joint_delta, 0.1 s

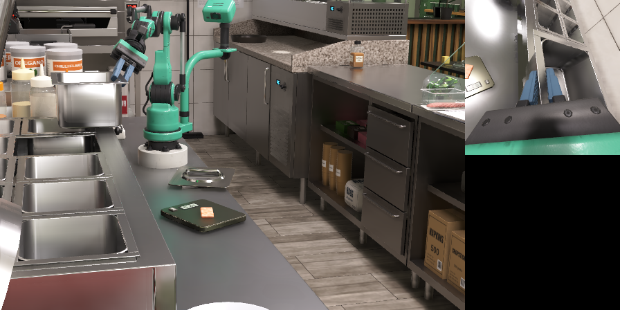R joints 64 -2 89 -11 33 150, 178 -406 310, 27 -80 -54, -57 -58 58, 13. Camera 1212 -1670 543, -49 84 -24, 86 51 2

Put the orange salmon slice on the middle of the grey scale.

R499502491491497503487
